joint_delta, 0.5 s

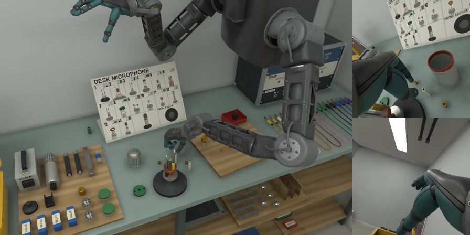R joints 36 15 -29 128 -6 -67 44, 582 -62 629, 76 30 -57, 61 -7 79, 96, tips 15 -12 123, 21 106 124, 4 106 125, -13 107 122. L joints 23 42 -76 112 15 -42 29, 339 31 102, 2 -4 -100, -63 77 -5, 8, tips 15 -30 124, 15 -63 125, 6 -43 74, -10 -40 66. Torso joints 603. Base. Camera 734 885 1009, -33 -71 -62, -91 41 2

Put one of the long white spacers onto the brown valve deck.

R501500500500500500500500t500500500 L489489498472478518513501t500500500i500500501m500500500r500500500 B500500500
